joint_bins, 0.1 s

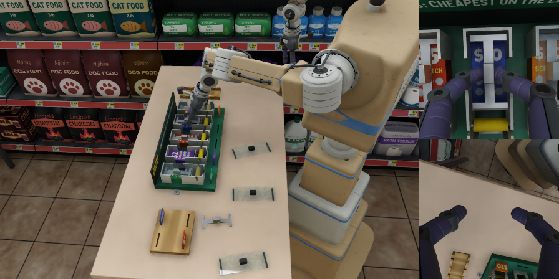R joints 102 25 -111 118 -71 2 47, 326 -190 177, 0 0 -100, -70 71 1, 54, tips 0 -36 146, 0 35 146. L joints 81 -3 -125 46 -57 -9 -93, 552 193 66, 36 22 -91, 51 -86 0, 7, tips 0 12 146, 0 -12 146. Torso joints 638. Base. Camera -189 956 1051, 44 -53 -72, -80 -59 -6

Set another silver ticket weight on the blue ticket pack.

128 128 128 128 128 128 128 109 128 128 128 128 128 128 127 127 127 126 129 128 127 0 128 128 128 128 128 128 128 128 128 128
